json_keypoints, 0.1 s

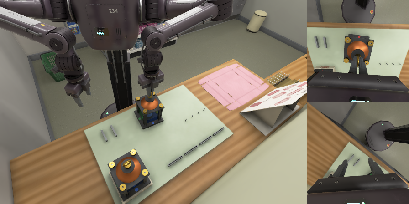R 390 -124 237, 0 0 -100, -94 33 0, 65. L 365 184 229, 0 0 -100, -39 92 0, 5. Base. Camera 888 112 818, -62 11 -78, 10 99 6
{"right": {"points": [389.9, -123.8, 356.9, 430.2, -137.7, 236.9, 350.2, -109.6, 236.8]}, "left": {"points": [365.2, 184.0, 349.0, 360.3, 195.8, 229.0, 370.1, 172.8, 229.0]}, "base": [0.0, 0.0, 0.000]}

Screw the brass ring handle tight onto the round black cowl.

{"right": {"points": [390.1, -123.7, 356.8, 430.4, -137.5, 236.9, 350.4, -109.4, 236.7]}, "left": {"points": [365.6, 183.6, 344.3, 361.7, 193.3, 224.3, 369.7, 174.5, 224.3]}}
